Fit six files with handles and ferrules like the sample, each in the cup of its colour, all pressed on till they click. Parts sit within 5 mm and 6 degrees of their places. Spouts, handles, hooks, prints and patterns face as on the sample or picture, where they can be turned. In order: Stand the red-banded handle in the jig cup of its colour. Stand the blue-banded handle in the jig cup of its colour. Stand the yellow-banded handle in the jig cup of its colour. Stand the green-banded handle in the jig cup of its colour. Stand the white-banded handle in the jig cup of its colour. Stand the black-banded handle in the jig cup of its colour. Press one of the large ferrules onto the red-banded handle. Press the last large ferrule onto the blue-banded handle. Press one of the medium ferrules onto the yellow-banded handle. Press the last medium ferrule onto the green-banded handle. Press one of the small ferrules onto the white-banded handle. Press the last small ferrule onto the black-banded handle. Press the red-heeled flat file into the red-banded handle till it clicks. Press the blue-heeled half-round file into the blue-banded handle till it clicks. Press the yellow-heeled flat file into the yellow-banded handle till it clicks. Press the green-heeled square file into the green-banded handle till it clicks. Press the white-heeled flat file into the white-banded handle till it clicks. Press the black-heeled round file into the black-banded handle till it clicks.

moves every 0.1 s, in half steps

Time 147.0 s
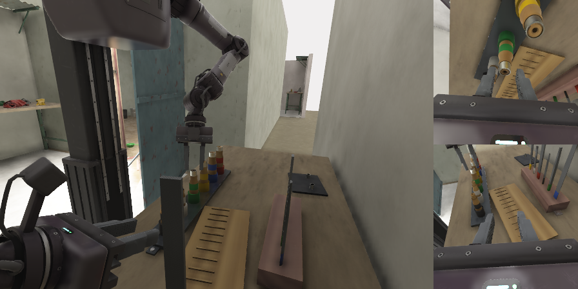C517 R472557320546537581587500450038e409454283 L483565402501592461600500501034e516469493

L546472514502490499500
L568492520502484501493
L590510525502478501500
L601520528502476499500
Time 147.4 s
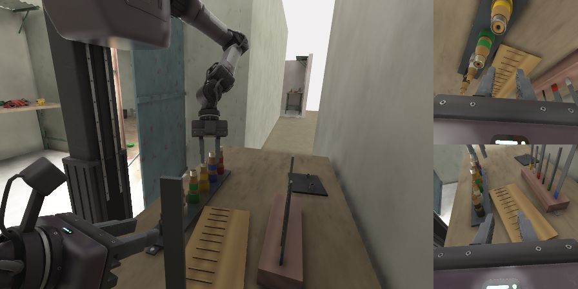C517 R472557320546537581587500450038e409454283 L494562405504593463599500511034e516463498

L606524530502476499500
L606526530502474499500
L606526530500474500500
L604526531500474500500
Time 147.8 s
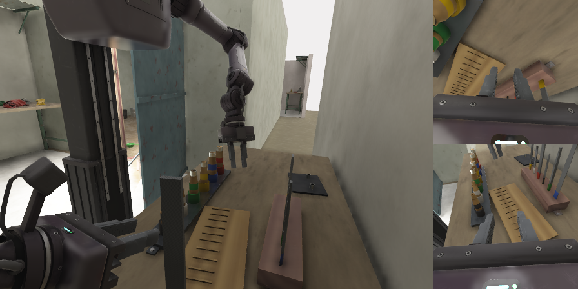C517 R472557320546537581587500450038e409454283 L521568412511593466595500532027e516461501

L606524530500474500500
L604524529500476500500
L604524531499476498500e513502480
L606524528499474498500
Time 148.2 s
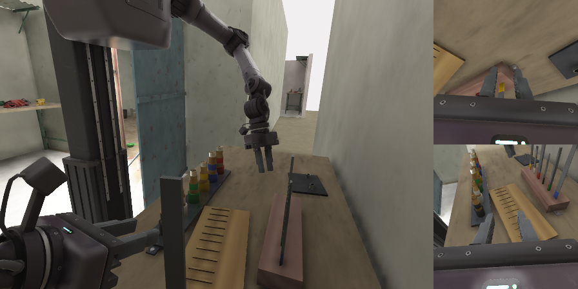C517 R472557320546537581587500450038e409454283 L544574419518593468587500550027e517461498

L606524528499474498500
L604524531499474498500
L604524531499474498500
L604522529498476499500
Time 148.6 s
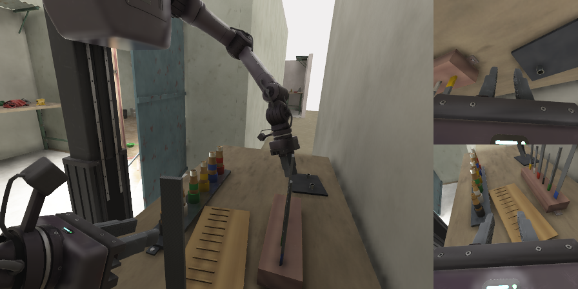C517 R472557320546537581587500450038e409454283 L568580425524593472575500566027e520465491

L592520526497478497500
L579516523499480496500
L555512518499486498500
L532506512499492498500
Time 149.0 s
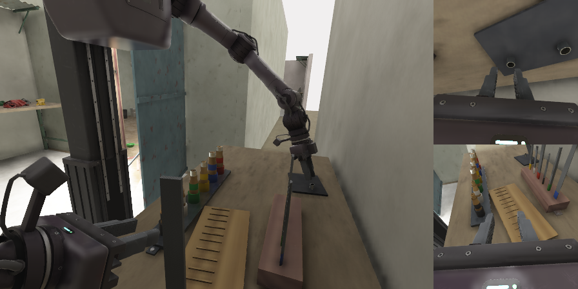C517 R472557320546537581587500450038e409454283 L586584429529592475565500576027e522469482

L512502507
hold
L499498502
hold
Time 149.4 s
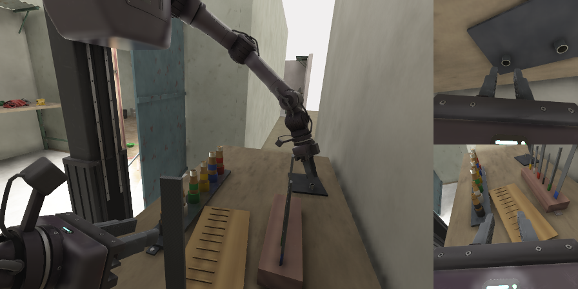C517 R472557320546537581587500450038e409454283 L588584430530592475564500577027e522469481

L499500502
L500510500
L498520501
L498526501
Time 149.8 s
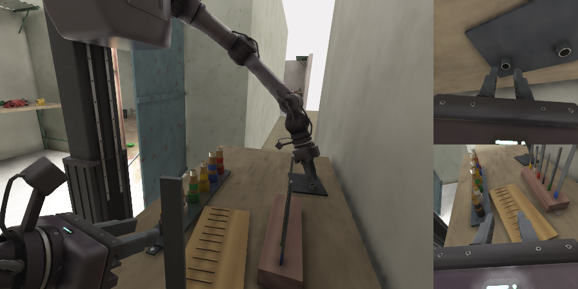C517 R472557320546537581587500450038e409454283 L588587429530592475564500577027e521471479

L499528502
L498522501
L498516501
L499510502
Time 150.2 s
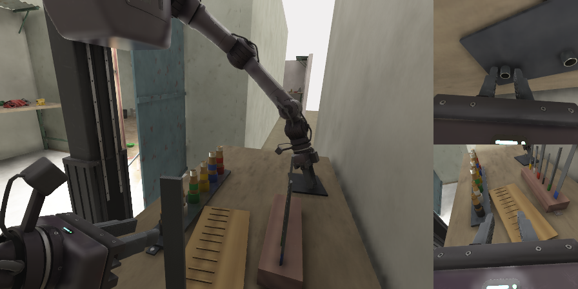C517 R472557320546537581587500450038e409454283 L588593429530592475564500577027e520475474

L497506503
hold
hold
L501498502500500500473
hold
